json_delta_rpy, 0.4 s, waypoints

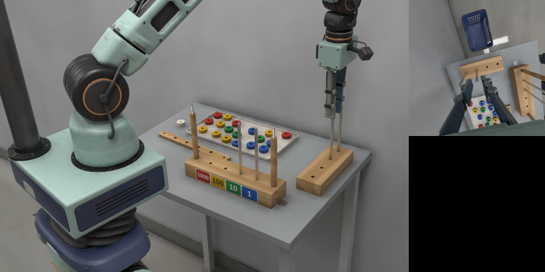R 610 -139 194, -1 0 -100, -98 -18 0, 26. Base. Camera -379 -819 781, 55 68 -49, 75 -66 -7

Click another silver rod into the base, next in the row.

{"arm": {"position": {"x": 0.0, "y": -0.3, "z": -22.2}, "rotation": {"roll": 0.0, "pitch": -0.1, "yaw": 0.0}}, "base": {"forward": -0.1, "left": -0.1, "turn_left": 0.0}}
